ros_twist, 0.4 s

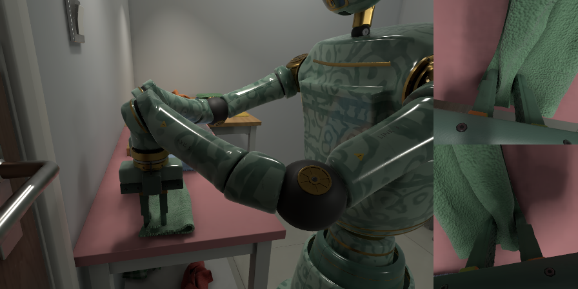R 595 -98 819, -1 1 -100, 100 -3 -1, 24. L 598 88 819, -1 1 -100, -100 1 1, 21. Base. Camera 589 558 1132, -22 -92 -32, -97 23 2

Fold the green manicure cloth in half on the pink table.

right_twist: {linear: {x: -0.016, y: 0.001, z: 0.000}, angular: {x: 0.00, y: 0.01, z: 0.00}}
right_gripper: {position: 0.009}
left_twist: {linear: {x: -0.013, y: 0.000, z: 0.001}, angular: {x: 0.00, y: 0.00, z: 0.00}}
left_gripper: {position: 0.009}
cmd_vel: {linear: {x: 0.000, y: 0.000}, angular: {z: 0.000}}
